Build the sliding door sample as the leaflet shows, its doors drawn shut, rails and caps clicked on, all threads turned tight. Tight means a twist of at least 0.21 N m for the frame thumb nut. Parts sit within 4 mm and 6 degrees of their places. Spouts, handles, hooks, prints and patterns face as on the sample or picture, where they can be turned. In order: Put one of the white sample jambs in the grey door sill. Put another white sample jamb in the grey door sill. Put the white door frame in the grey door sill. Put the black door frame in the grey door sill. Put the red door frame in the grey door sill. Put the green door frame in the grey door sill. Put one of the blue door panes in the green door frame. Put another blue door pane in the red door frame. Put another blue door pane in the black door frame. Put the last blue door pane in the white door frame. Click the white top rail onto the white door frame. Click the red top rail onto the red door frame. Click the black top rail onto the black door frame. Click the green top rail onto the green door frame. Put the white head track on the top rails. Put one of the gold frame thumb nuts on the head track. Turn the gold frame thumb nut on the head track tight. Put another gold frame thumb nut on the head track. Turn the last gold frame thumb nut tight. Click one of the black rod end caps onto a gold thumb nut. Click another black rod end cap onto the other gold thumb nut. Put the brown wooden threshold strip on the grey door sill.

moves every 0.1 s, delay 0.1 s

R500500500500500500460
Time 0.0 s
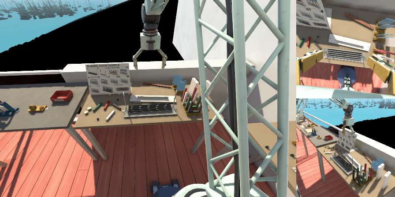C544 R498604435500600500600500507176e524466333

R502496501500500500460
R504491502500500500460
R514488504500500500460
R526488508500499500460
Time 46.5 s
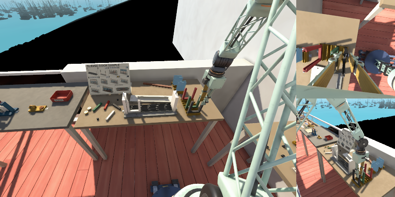C544 R602653403500600500507500400030e580472339

R500500500500499500500
R500500500500499500470
R500500500
hold
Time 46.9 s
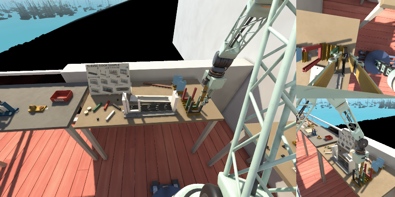C544 R602653403500600500508500400030e580472339

hold
hold
hold
hold
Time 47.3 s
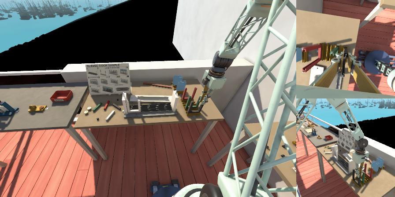C544 R602653403500600500508500400015e580472339

hold
R500493500
R500484500
R499472500
R498461501
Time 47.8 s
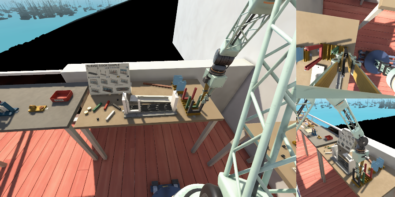C544 R602648403500600500508500400015e579470337

R495453500
R492449501
R487449501
R482450502
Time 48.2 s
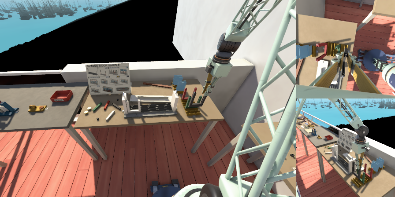C544 R599627404500600500508500400015e574461325

R475454503
R468458503
R462463503
R457468503
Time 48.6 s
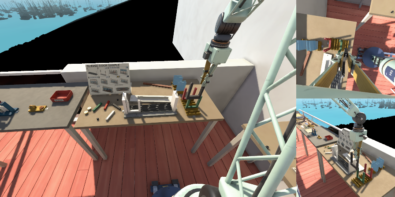C544 R587607404501600500508500400015e565453313

R454475504
R451480505
R448486505
R446490504
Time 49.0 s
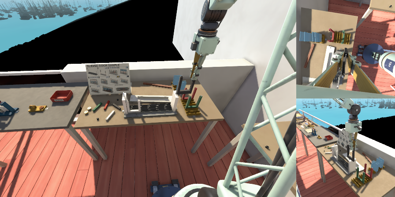C544 R566597406502600500508500400015e555449307

R446493504
R446496504
R446499505
R445501505
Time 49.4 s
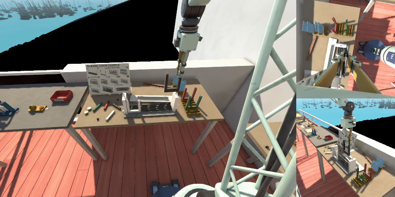C544 R543594408502600500508500400015e546449306

R445502505
R446503504
R446505504
R446508505
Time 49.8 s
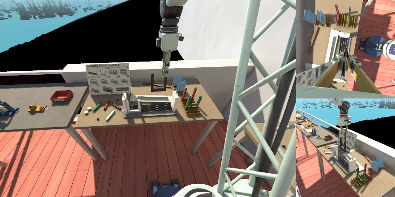C544 R519594409502600500508499400015e537450309

R450514505
R457519504
R471522502
R486522501
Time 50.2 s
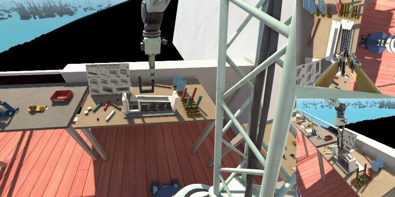C544 R499601411502600499508499400015e527454314

R495516500
R499510501
R500504500
hold
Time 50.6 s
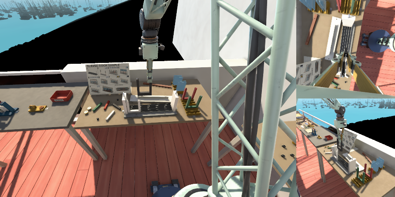C544 R497607411500600500508500400015e525456317

hold
R500500500
hold
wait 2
R500506500
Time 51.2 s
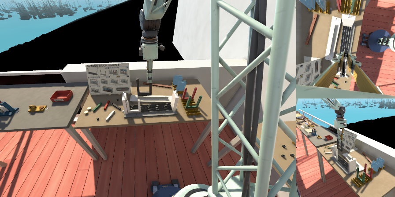C544 R497607411500600500508500400015e525456318

R499514500
R499526500
R500535500
R500542500
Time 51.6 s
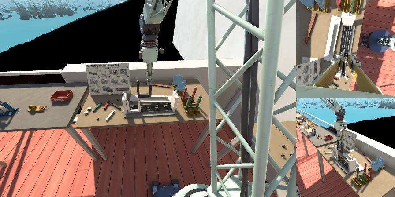C544 R497613411500600500508500400015e524458321

R500545500
R500545500
R500543500
R500535500
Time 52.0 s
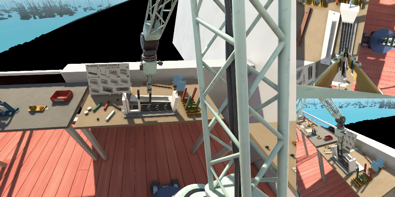C544 R497633411500600499508499400015e520465332

R500528499
R500518499
R500512500
R500509500
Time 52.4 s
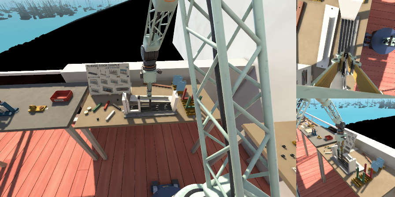C544 R497647411500600500508500400015e518471339

R500510500
R500510500
R500508500
hold
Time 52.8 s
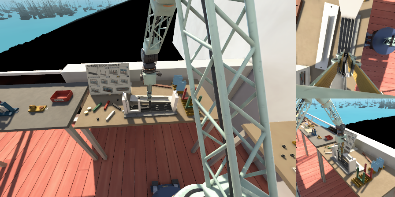C544 R497651411500600500508500400015e517473342

R500500500
hold
hold
R500500500500500500512
hold
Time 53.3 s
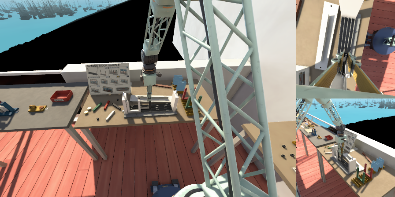C544 R497652411500600500508500400015e517474342

hold
hold
hold
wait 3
R500494500
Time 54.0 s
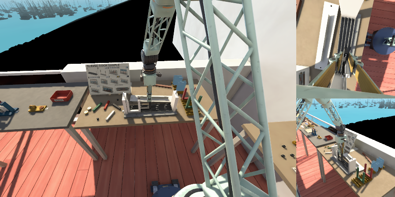C544 R497652411500600500508500400027e517474342

R501486500500500500503
R501474500
R502466501
R511463503
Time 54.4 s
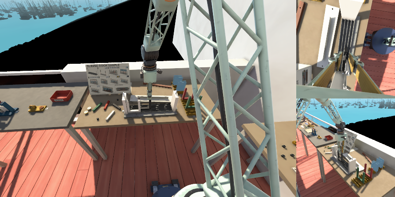C544 R497644411500600500508500400030e518471338

R522465507
R534472512
R543480514
R548487516
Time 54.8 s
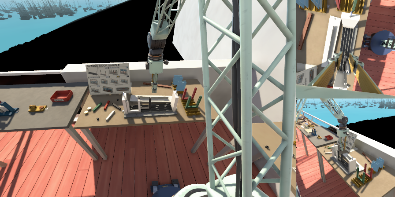C544 R508630415500600500508500400030e526464331

R549491516
R550495516
R551497516
R550499516
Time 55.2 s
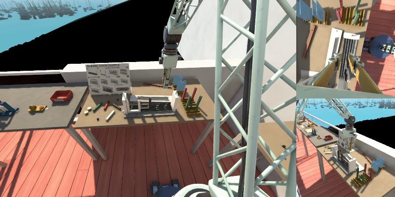C544 R530626422499600499508499400030e537464333

R550500516
R550502516
R551502516501501498500
R550504516
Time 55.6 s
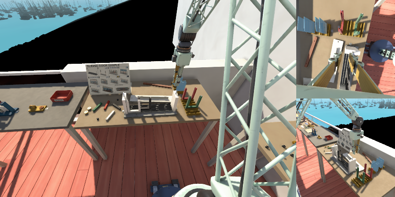C544 R552626429499600499508499400030e549466337

R550504516
R550506516
R550507516
R549509516
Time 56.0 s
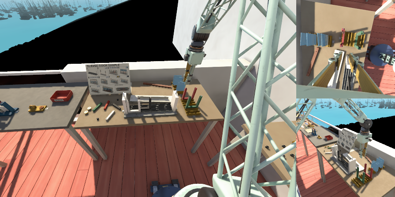C544 R574627436499600499507499400030e560471343

R548513516
R544518515
R538522512
R524523508
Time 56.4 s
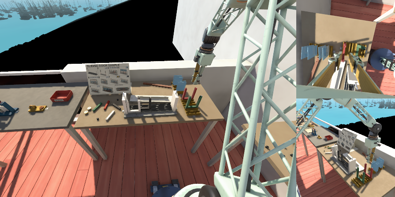C544 R594634443499600499507499400030e572479350

R511522504
R502515502
R500509500
hold
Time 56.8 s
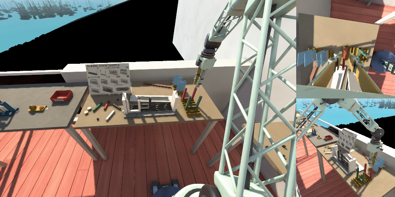C544 R599641444499600499507499400030e576484354

hold
hold
hold
hold
